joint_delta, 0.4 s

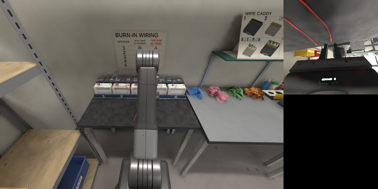R joints -1 53 68 10 104 12, 498 -22 55, -70 16 -70, -22 -98 0, 19. Torso joints 368. Base. Head 3 38. Camera -81 4 623, 79 4 -62, 5 -100 0

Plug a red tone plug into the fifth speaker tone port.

R499508498497500497500 B500500500
